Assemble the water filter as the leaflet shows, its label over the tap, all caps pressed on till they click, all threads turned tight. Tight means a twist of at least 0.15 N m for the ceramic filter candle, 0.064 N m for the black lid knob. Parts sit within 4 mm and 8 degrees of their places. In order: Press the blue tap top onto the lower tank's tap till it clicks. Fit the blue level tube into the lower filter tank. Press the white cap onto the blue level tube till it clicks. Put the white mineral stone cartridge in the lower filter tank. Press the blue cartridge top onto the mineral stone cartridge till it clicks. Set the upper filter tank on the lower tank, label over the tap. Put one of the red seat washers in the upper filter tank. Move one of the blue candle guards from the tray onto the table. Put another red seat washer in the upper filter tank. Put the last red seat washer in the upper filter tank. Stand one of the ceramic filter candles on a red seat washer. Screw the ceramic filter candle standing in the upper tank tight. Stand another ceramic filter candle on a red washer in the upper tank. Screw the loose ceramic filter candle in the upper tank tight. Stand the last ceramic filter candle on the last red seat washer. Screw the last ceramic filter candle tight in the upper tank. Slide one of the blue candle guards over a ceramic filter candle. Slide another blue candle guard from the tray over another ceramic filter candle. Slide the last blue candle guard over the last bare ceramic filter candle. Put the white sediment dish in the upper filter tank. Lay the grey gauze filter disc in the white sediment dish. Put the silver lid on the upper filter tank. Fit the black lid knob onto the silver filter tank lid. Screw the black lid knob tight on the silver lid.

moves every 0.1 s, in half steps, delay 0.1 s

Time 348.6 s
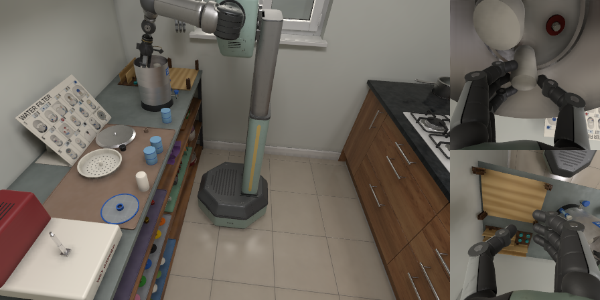C541 R431625694500600500517500401025t500477645i523521647m500521646r477520646e497542722 L385659620474597496515500401040t500528645i523480645m500470647r477481645e425560559

L502502492499516502500
L502502492500524500500
L502502492498530499500
L502504492498528499500
L502502492498520499500
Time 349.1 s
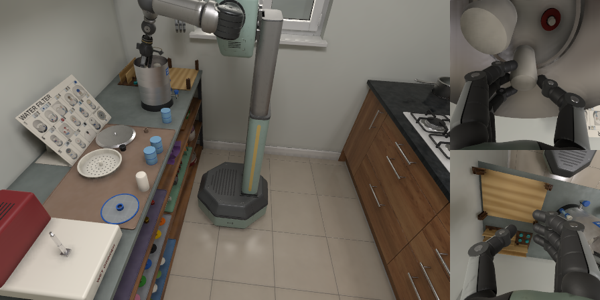C541 R431625694500600500517500401025t500477645i523521647m500521646r477520646e497542722 L385659620473596501496500400040t500527644i523480645m500470647r477481645e424558555

L502502492498512499500
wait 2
Lt500483495i500507498m500516497r500504499
L502500494t500494499i500502500m500505500r500501500
Lt500501500i500499500m500499500r500499500
hold
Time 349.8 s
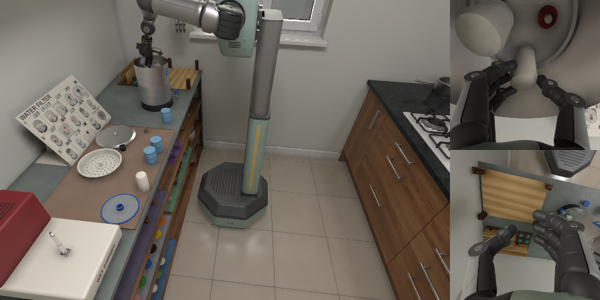C541 R431625694500600500517500401025t500477645i523521647m500521646r477520646e497542722 L385659620474596503490500400041t500527645i523479646m500469647r477481645e423558553

Lt500501500i500499500r500499500
Lt500501500m500500499r500499500
Lt500503500i500497500m500498500r500497500
Lt500506500i500491500m500495500r500490501
L504500495i500489500r500486501
Lt500503500i500490500m500498499r500485501
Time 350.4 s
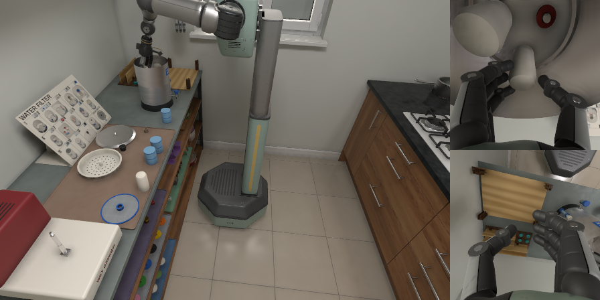C541 R431625694500600500517500401025t500477645i523521647m500521646r477520646e497542722 L384660619474597502489500401050t500532645i523473646m500464647r477475645e423558553

Li500496501m500501500r500493501
Li500500501m500502500r500499501
L501500496t500499500
Lt500496500i500505500m500504500r500505500
Li500505500m500507500r500508500
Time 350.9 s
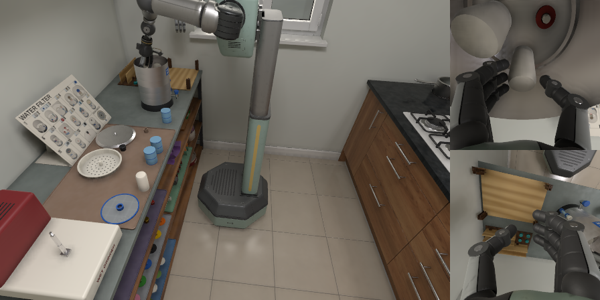C541 R431625694500600500517500401025t500477645i523521647m500521646r477520646e497542722 L385660619474597502489499401051t500533644i523467647m500465647r477466647e423558553

Lt500496501i500505500m500510500r500505500
Lt500496501i500505500m500499500r500505500
Lt500496500i500505500m500499499r500505500
Lt500499500i500501500m500502499r500501500
Lt500494498i500502499m500507499r500503499
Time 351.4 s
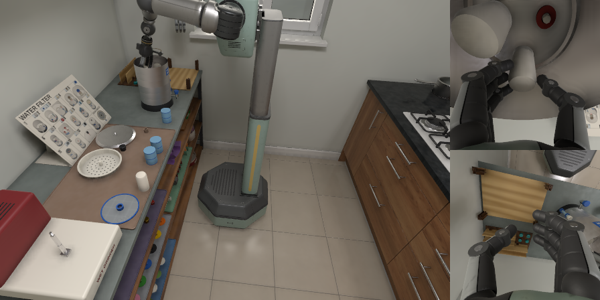C541 R431625694500600500517500401025t500477645i523521647m500521646r477520646e497542722 L385660619474596502489499401045t500528645i523475647m500466647r477474647e423558553

Lt500485495i500506498m500512498r500507498
Lt500478492i500511497m500516497r500511497
Lm500516497
Lt500479492i500510497m500518496r500511497
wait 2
L503496497500504500500
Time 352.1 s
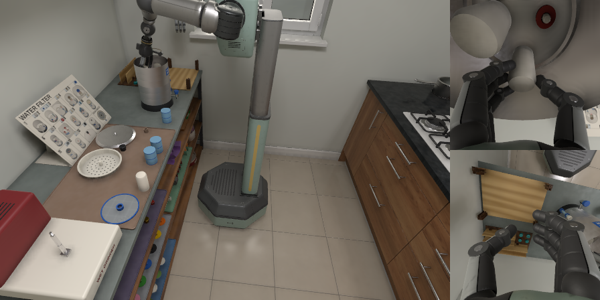C541 R431625694500600500517500401025t500477645i523521647m500521646r477520646e497542722 L384660619474597502489499401040t500525644i523477646m500467647r477477646e423558553

L503496497500510500500e502492501
L503498497500516500500
L503498497500518500500
L503498497500516500500
L503498497500514500500
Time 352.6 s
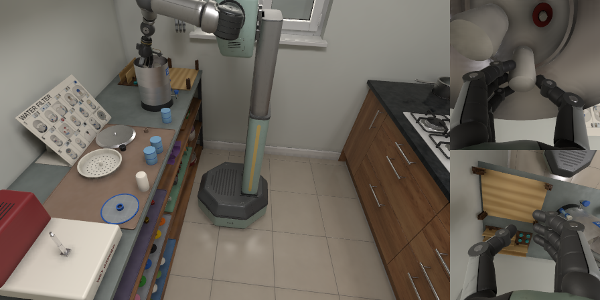C541 R431625694500600500517500401025t500477645i523521647m500521646r477520646e497542722 L384660619474597505480500402040t500524644i523477646m500467647r477477646e423556552

hold
hold
L503498497500498500500
L503496497500494500500
L503496497499492502500
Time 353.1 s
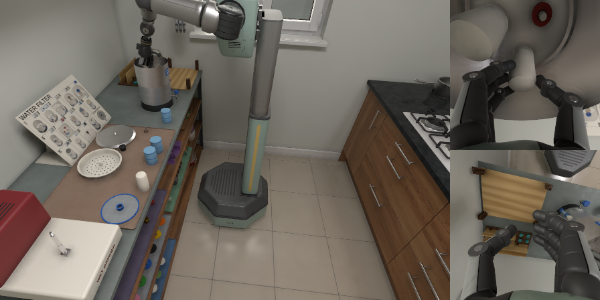C541 R431625694500600500517500401025t500477645i523521647m500521646r477520646e497542722 L384660619475597506476500403040t500524644i523477646m500467647r477477646e423556551

L503498497499492502500
L504498495
L504496493500498500500
L502496492
L503496490
